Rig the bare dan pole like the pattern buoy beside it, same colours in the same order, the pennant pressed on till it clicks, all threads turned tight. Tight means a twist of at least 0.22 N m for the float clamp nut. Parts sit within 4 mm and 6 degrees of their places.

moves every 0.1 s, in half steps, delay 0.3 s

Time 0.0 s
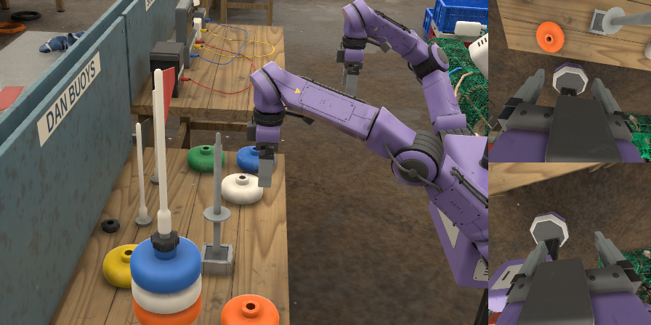C529 R581653640500600500507500600094e647640671 L519663533500600500507500600094e593634504

hold
L509500502500502502500
L522498506501506504500
L547496511502512508500
L577494519502520512500
L603492524503528514500
L620492529503532516500
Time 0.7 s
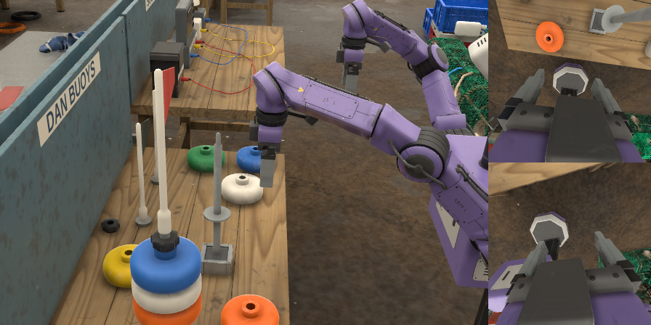C529 R581653640500600500507500600094e647640671 L523663534497600501512500599094e599628503

L624494530504534518500e630436454
L627496532505534515500e594458408
L627496532505534515500e551484366
L625492532507534515500e517506352
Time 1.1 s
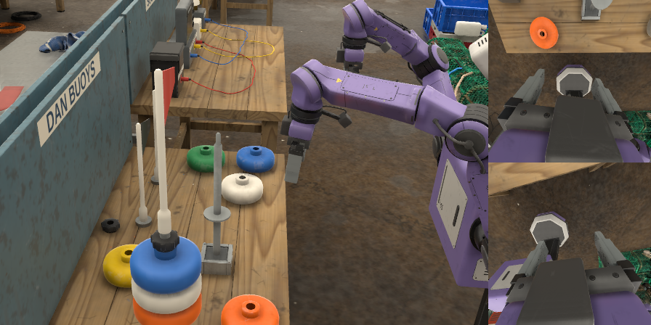C529 R582653641500600500507500600094e647640671 L541662538488599503528500596094e621613497

L612490531509530515500e506518376
L597490528509526513500e502520408
L574494522506520509500e500516439
L550498515503514505500e498512462
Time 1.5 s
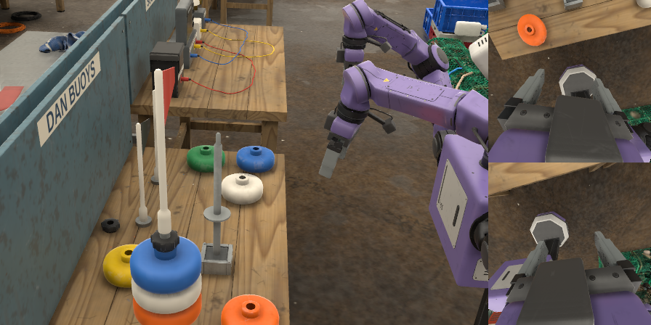C529 R581653640500600500507500600094e647640671 L563661544479597510547501588094e629612475

L528500507
hold
L504500501502500498500
hold
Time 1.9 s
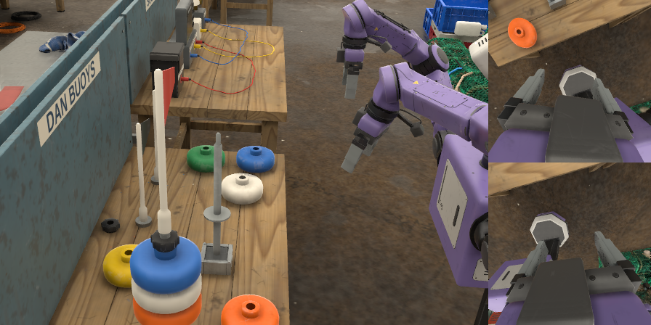C529 R582653640500600500507500600094e647640671 L573660547475596515555501583094e629614466

hold
hold
R500496500 L500496498
R500484500e500484500 L500484500e498486498
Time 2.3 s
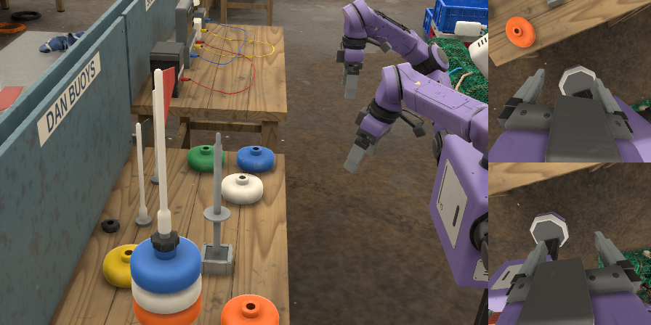C529 R581653640500600500507500600094e647640671 L574660547476596516555500583094e629615466

R500468500e500468500 L500468500e498468498
R502452500e500452500 L500452500e498452500
R502440500e501442496 L500440498e502446502
R502438500e501440496 L500438500e502446502
R500440500e501442496 L500440500e502446502
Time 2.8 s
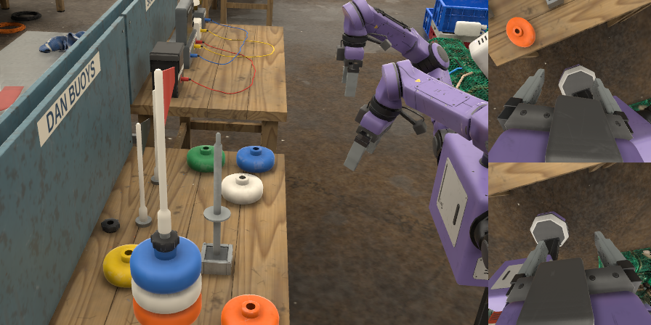C529 R581650640500600500507500600094e647636671 L574656547476596516555500583094e629610466

R500446500e500446498 L500446500e500448500
R500450500e500448500 L500450500e500450500
R500450500e500448500 L500450500e500450500
R500452498e500452500 L500452500e500450500
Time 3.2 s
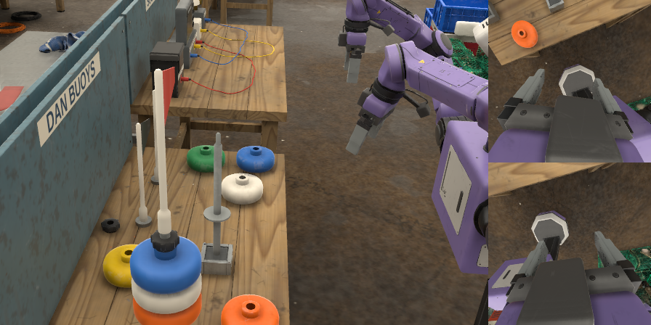C529 R582638640500600500507500600094e648625670 L574645547476596516555500583094e629601466

R500450500e500450500 L500450500e500450500
R500450500e498450500 L500450500e500450500
R500452500e498452502 L500452500e500450498
R500462500e498462509 L500464500e497450496
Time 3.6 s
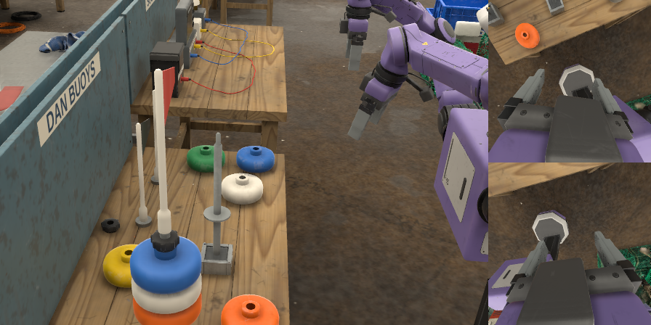C529 R582630640500600500507500600094e648616670 L574637547476596516555500583094e629592466

L500480500
R500492500 L500492498
hold
hold
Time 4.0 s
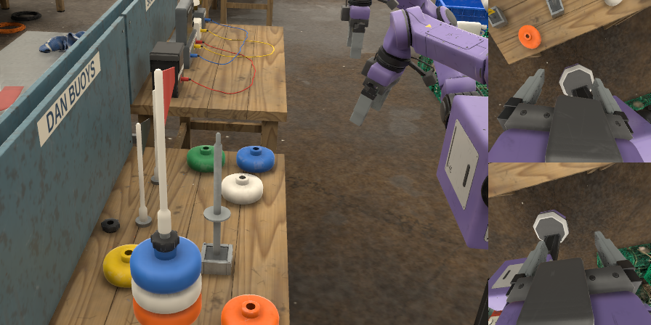C529 R582622640500600500507500600094e647609671 L574629547476596516555500583094e629583466

hold
hold
B505500502
B515500506
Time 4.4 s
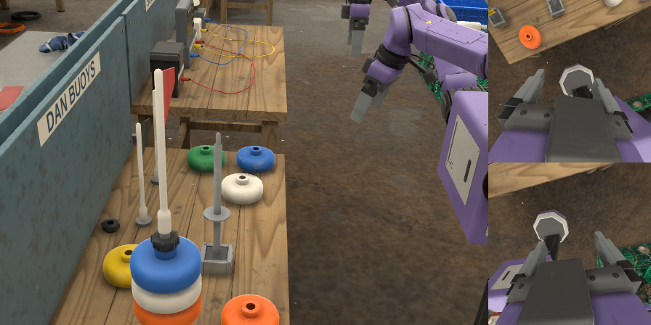C529 R581622640500600500507500600094e647609671 L574629547476596516555500583094e629583466

B529500512
B542501518
B552501523
B560501525
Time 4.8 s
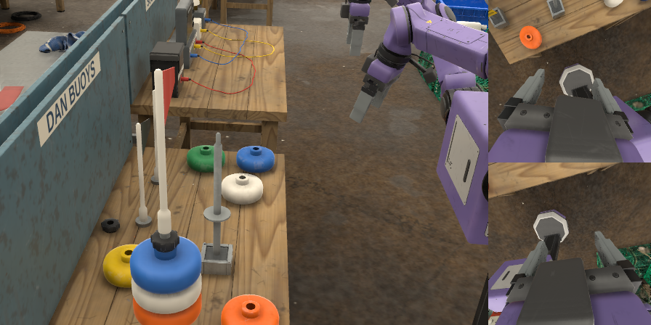C529 R576622640499600500506500600094e640609671 L570628546475596516554500584094e625583466

B565502526
R500500498 B568502528
B567502528
B564501524
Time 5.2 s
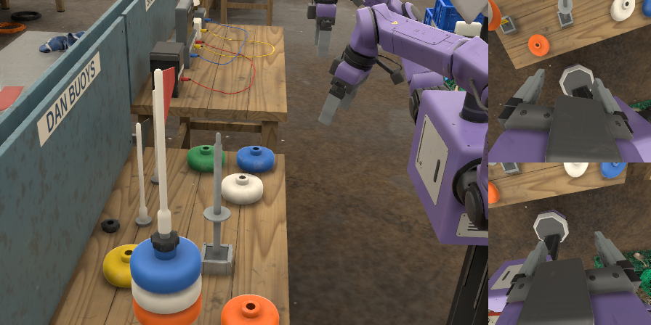C529 R550622635500600500500500600094e608609670 L549629541475596514549500587094e607583464

B557501523
B548501520
B537501517
R509496502 B525501510
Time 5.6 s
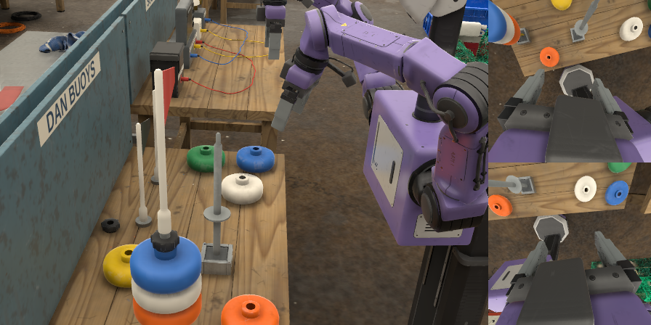C529 R516622626500600500492500600094e573609666 L522629533474596512542500591094e587583460

B512500504
hold
hold
hold
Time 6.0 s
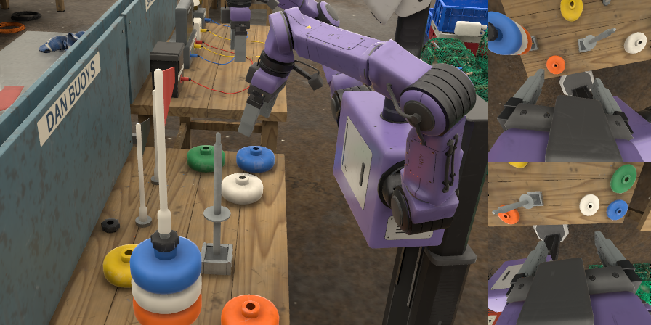C529 R498622620500600500488500599094e558609663 L509629527474596511539500592094e579583458

hold
L496502499
R498500498
hold
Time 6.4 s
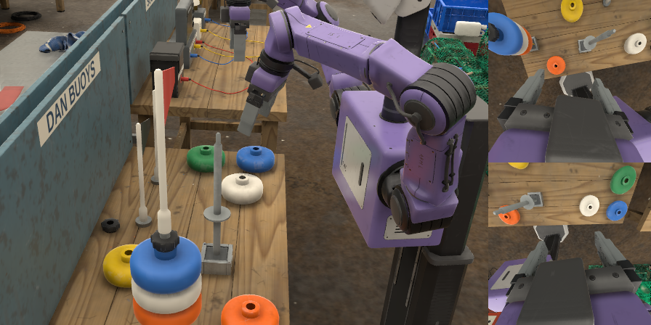C529 R500622621500600500488500599094e558609664 L510629528474596511539500592094e579583458

hold
hold
hold
R500510492500498502500 L500498492500508502500e492510479
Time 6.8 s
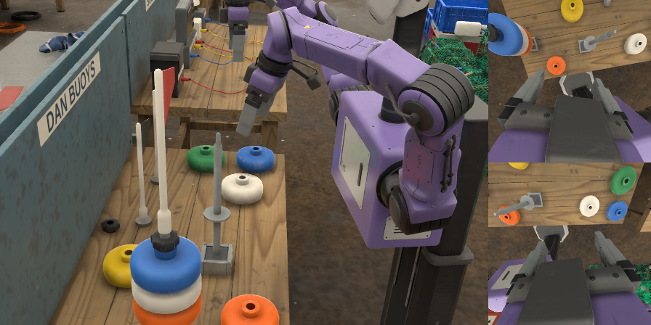C529 R500622621500600500488500599094e558609663 L510629528474596511539500592094e579583458

R504520479499496504500 L505496485503518505500e484524452
R510542457499490506500 L510492467506534511500e477550413
R512560436498486509500 L511490453509548515500e474574389
R515578420498480509500 L515486440514562518500e469602374
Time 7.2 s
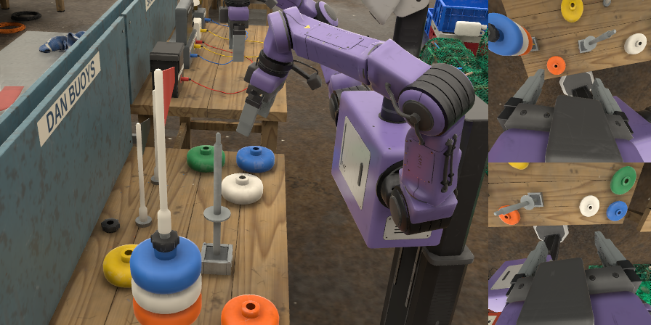C529 R500623620499600500487500599094e558610664 L510629527473596512541500591094e578585455

R515586411498480509500 L516484436516568517500e478612380
R517590409498478509500 L519484433520570517500e494610397
R518590407496478511500 L522484435520570517500e510600418
R520590406494476511500 L526484438521570514500
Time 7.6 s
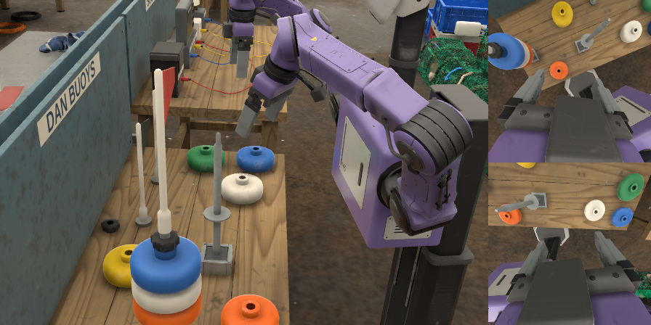C529 R502636607494600499477500597094e552618667 L513626518471591529570500571094e573600435

R520590406494476509500 L527484440520568510500
R518590407494476509500 L522484447520560506500
R518592407494476509500 L517486454517550503500
R518592407494476509500 L512490469513536502500
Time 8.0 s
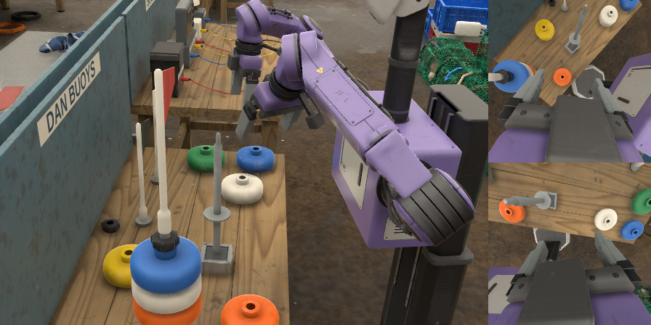C529 R505650593488599496466499594094e547621666 L516624507478584549591500541094e576617422

R519592409494476509500e444504462 L510494480508524500500
R521590408494478509500e438504453
R520590406494478509500e432506446
R520590404491478508500e432508436
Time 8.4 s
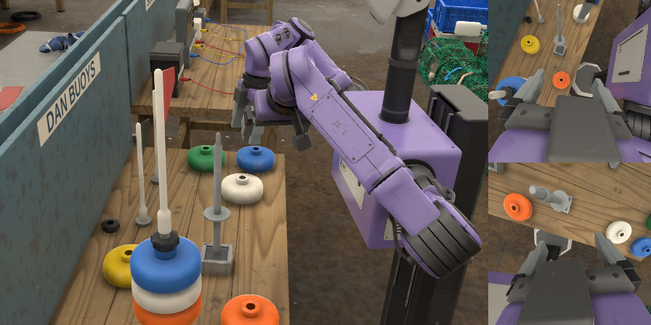C529 R508666576484598492453500588094e538621660 L519622500492579561599500513094e577623419

R518592405491476508500e431512430 L500500500500500500500
R518592407491476508500e432520424
R520592406490478510500e433526418
R520592406488480513500e436534415
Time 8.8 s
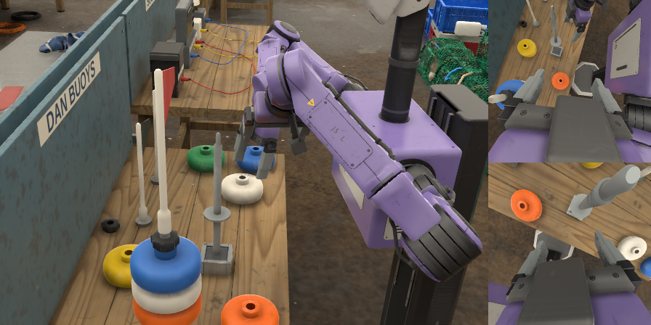C529 R511682560480597486441500581094e526622650 L520621499494578562600500509094e577623419

R518592407485484515500e442542412
R516592407481486518500e448552410
R514592407478490521500e452566414
R512590408473494526500e459576414
